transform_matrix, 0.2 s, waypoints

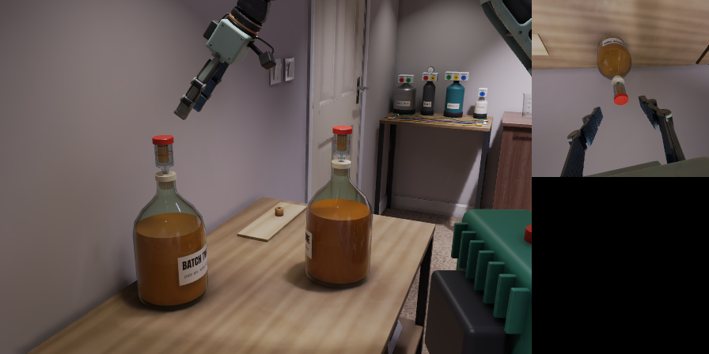R 710 283 434, 54 22 -81, -39 92 -1, 80. Base. Camera 47 1016 579, 53 -80 -29, -83 -55 -1
matrix: -0.747 -0.388 0.540 0.710 -0.322 0.922 0.217 0.283 -0.582 -0.012 -0.813 0.434; gripper: 0.080
base: 0.000 0.000 0.000

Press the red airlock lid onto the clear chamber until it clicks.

matrix: -0.751 -0.388 0.534 0.691 -0.324 0.922 0.214 0.275 -0.576 -0.012 -0.818 0.439
